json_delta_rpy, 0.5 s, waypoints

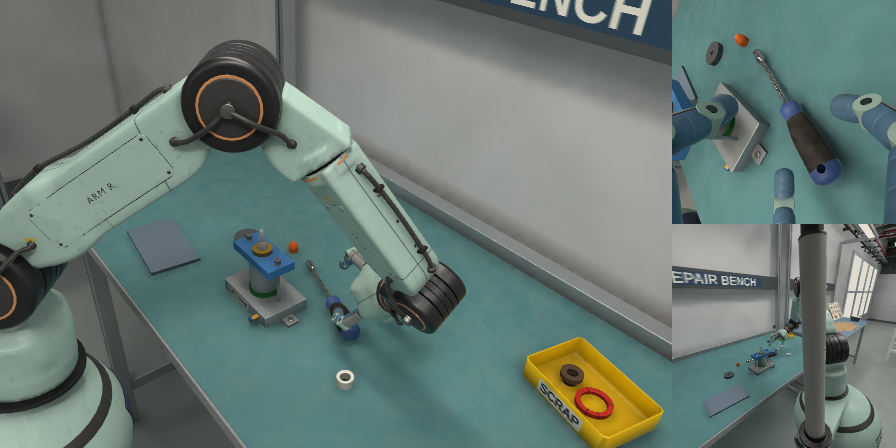R 433 -166 945, 25 77 -59, -3 -60 -80, 77, tips 0 -46 147, 40 24 147, -40 23 147. Base. Camera -123 -710 1591, 57 61 -55, 74 -67 3

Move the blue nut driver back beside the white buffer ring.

{"arm": {"position": {"x": 6.2, "y": 10.8, "z": 2.6}, "rotation": {"roll": -35.1, "pitch": -6.5, "yaw": 33.7}, "thumb": {"thumb_x": 0.0, "thumb_y": -0.1, "thumb_z": 0.0}, "index": {"index_x": -0.3, "index_y": -0.4, "index_z": 0.0}, "middle": {"middle_x": 0.0, "middle_y": -0.2, "middle_z": 0.0}}}
